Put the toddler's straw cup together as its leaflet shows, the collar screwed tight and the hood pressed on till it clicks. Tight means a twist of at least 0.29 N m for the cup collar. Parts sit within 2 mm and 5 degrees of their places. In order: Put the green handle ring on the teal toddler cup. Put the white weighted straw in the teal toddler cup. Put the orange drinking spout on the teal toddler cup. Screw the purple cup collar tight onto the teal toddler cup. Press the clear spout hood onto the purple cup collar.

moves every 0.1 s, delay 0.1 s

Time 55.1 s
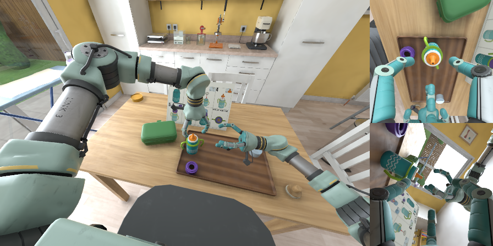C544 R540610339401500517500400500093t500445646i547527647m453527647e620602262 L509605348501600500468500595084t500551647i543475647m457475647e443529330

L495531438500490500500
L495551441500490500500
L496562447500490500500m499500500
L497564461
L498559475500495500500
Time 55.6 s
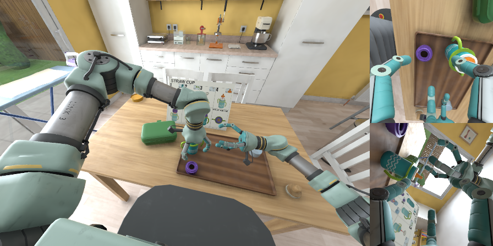C544 R540610339401500517500400500093t500445646i547527647m453527647e620602263 L508619328500600501457499590092t500554647i547473647m454473646e442533332

L499545487
L499530493
L499516497500499499500
hold
hold
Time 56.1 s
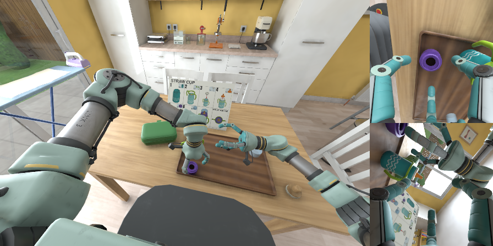C544 R540610339401500517500400500093t500445646i547527647m453527647e620602262 L508634323500600500454500589092t500554647i547473647m453473646e445545334

hold
L499500499
hold
hold
hold
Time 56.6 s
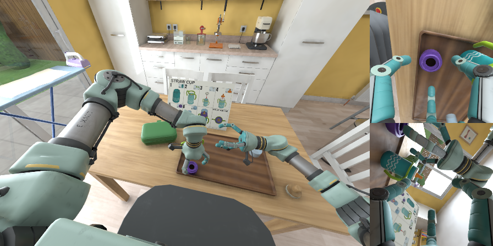C544 R540610339401500517500400500093t500445646i547527647m453527647e620602262 L508634323501600500454500589092t500554647i547473647m453473646e444546334

L499506499t500496500i497502500m504502500e504503500
L498514498i496503500
L498524498t500495500m505503500
L498530498t500495500i496502500m504503500
L499527498t500495500i496502500m504503500
